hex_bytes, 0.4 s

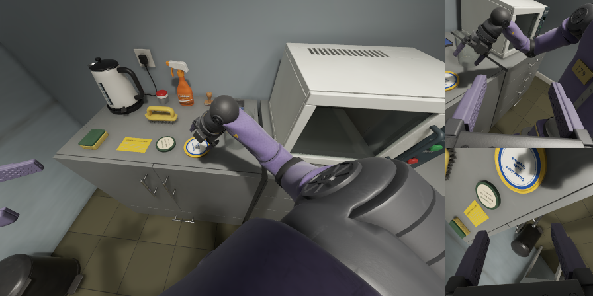R -67 348 327, -40 85 34, 65 53 -55, 68. L -249 170 74, 89 7 45, 45 -15 -88, 68. Camera 1359, 0 77 63, 100 0 0

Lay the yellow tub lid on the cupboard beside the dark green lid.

done
